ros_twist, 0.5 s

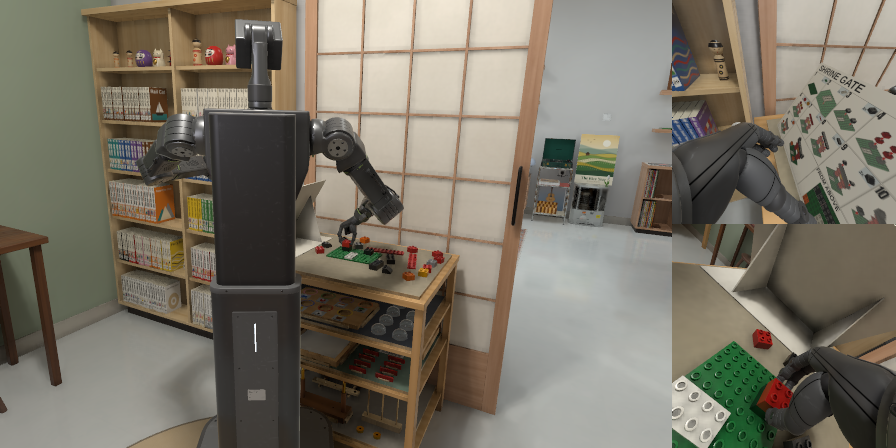R 529 -292 55, 0 1 -100, 51 86 1, 26, tips 13 18 104, 21 57 105, 5 57 104, -8 36 47, -18 35 43. L 586 119 218, -38 -53 -76, -88 45 13, 81, tips 13 10 103, 18 -89 104, 3 -90 105, -11 -90 102, -24 -88 86. Base. Camera -1167 -127 578, 96 -7 -25, -6 -100 3

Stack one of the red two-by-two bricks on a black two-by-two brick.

right_twist: {linear: {x: 0.001, y: -0.001, z: 0.012}, angular: {x: 0.00, y: 0.00, z: 0.00}}
right_gripper: {position: 0.025}
right_thumb: {thumb_x: -0.002, thumb_y: -0.047, thumb_z: 0.013}
right_index: {index_x: 0.004, index_y: 0.024, index_z: 0.006}
right_middle: {middle_x: 0.000, middle_y: 0.020, middle_z: 0.006}
right_ring: {ring_x: 0.000, ring_y: 0.000, ring_z: 0.000}
right_little: {little_x: 0.000, little_y: 0.000, little_z: 0.000}
left_twist: {linear: {x: 0.001, y: 0.000, z: -0.001}, angular: {x: 0.00, y: 0.00, z: 0.00}}
left_gripper: {position: 0.081}
left_thumb: {thumb_x: 0.000, thumb_y: 0.000, thumb_z: 0.000}
left_index: {index_x: 0.000, index_y: 0.000, index_z: 0.000}
left_middle: {middle_x: 0.000, middle_y: 0.000, middle_z: 0.000}
left_ring: {ring_x: 0.000, ring_y: 0.000, ring_z: 0.000}
left_little: {little_x: 0.000, little_y: 0.000, little_z: 0.000}
cmd_vel: {linear: {x: 0.000, y: 0.000}, angular: {z: 0.000}}
